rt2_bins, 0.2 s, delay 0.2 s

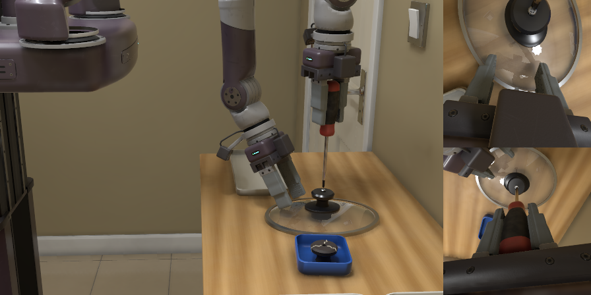R 503 -95 202, -1 2 -100, 90 44 0, 30. L 447 -59 31, 42 -28 -86, -53 -85 2, 56. Base. Camera 266 -1125 476, 4 95 -31, 100 -4 0

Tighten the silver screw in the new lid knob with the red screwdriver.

0 128 128 128 128 129 219 255 128 128 128 128 128 128 103 128 128 128
